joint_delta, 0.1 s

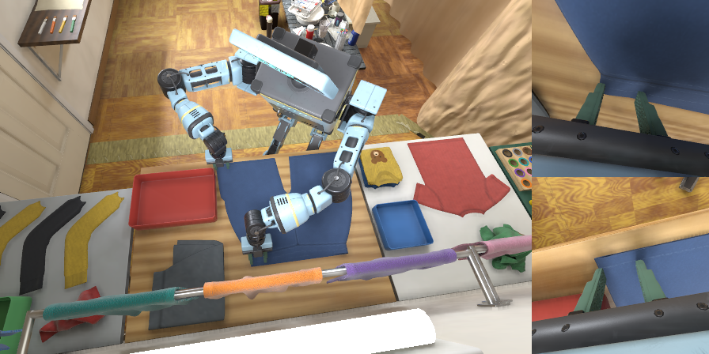R joints 126 48 -103 121 -94 80 -144, 444 -204 798, 1 -1 -100, -59 81 -1, 43. L joints 123 10 -105 55 70 -75 88, 726 146 799, 38 27 -88, -59 81 -1, 43. Torso joints 320. Base. Camera 843 219 1835, -39 -19 -90, -48 88 2

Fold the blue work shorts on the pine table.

R496499498498496497500500 L497499500498499502500500 B500500500
